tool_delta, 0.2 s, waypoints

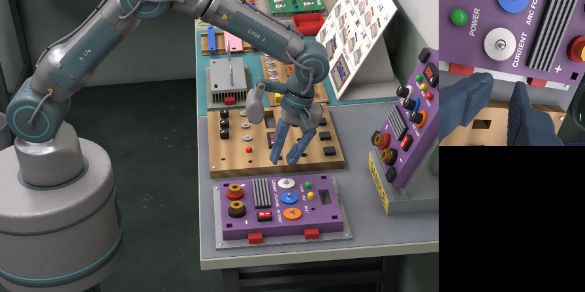R 68 943 1400, -32 95 -3, -95 -32 -3, 22. Base. Camera 1827, -4 54 84, 100 7 0

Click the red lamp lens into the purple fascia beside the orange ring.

R454523510500499500500 B500500500
